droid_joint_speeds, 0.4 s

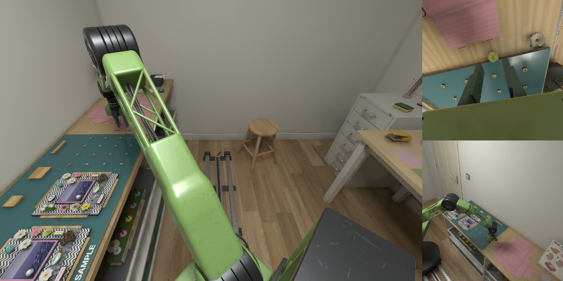R joints 11 48 79 0 52 -144, 982 -179 57, 0 0 -100, -73 -68 0, 38. Torso joints 538. Base. Camera -3 131 671, 52 -58 -63, -74 -67 0

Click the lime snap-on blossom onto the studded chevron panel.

[0.00, 0.01, 0.01, 0.00, -0.02, 0.00, 0.64, 0.000, 0.002, -0.002, 0.005]
